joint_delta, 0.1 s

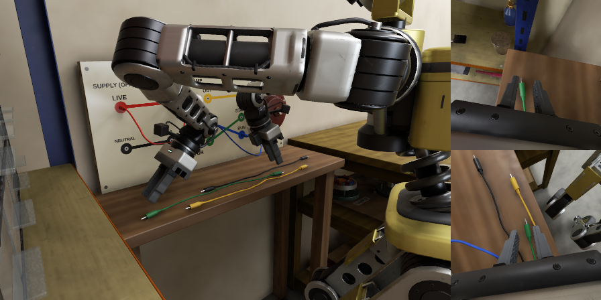R joints 103 20 -119 110 -75 86 24, 324 -128 58, -22 -36 -91, -85 53 0, 26. L joints 99 28 -124 104 -116 96 -34, 468 247 56, 28 64 -72, 92 -40 0, 26. Torso joints 347. Base. Camera -12 644 329, 54 -80 -28, -83 -55 -3

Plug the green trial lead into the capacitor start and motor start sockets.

R495499497497496497501500 L500500500500500500499500
